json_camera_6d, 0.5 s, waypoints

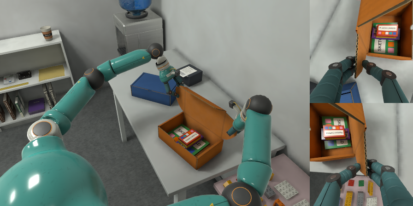R 315 106 960, -1 41 91, 81 -53 25, 0, tips 0 -9 145, 12 8 146, -12 7 146. L 112 -45 1167, 47 79 39, -69 61 -39, 0, tips 0 9 146, 12 -8 147, -12 -8 147. Base. Camera 855, -4 -79 -62
{"right": {"position": [0.315, 0.106, 0.960], "rotation": [-0.581, -0.747, 0.325, 0.814, -0.525, 0.248], "gripper": 0.000, "thumb": [0.000, -0.009, 0.145], "index": [0.012, 0.008, 0.146], "middle": [-0.012, 0.007, 0.146]}, "left": {"position": [0.112, -0.045, 1.167], "rotation": [0.547, 0.088, -0.833, -0.693, 0.605, -0.391], "gripper": 0.000, "thumb": [0.000, 0.009, 0.146], "index": [0.012, -0.008, 0.147], "middle": [-0.012, -0.008, 0.147]}, "base": [0.000, 0.000, 0.000]}

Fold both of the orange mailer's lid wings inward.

{"right": {"position": [0.307, 0.110, 0.957], "rotation": [-0.449, -0.806, 0.386, 0.893, -0.424, 0.154], "gripper": 0.001, "thumb": [0.000, 0.002, 0.140], "index": [0.012, 0.001, 0.143], "middle": [-0.012, -0.001, 0.143]}, "left": {"position": [0.106, -0.038, 1.163], "rotation": [0.663, 0.014, -0.749, -0.576, 0.649, -0.498], "gripper": 0.000, "thumb": [0.000, -0.002, 0.140], "index": [0.012, 0.002, 0.143], "middle": [-0.012, 0.001, 0.143]}, "base": [0.000, 0.000, 0.000]}
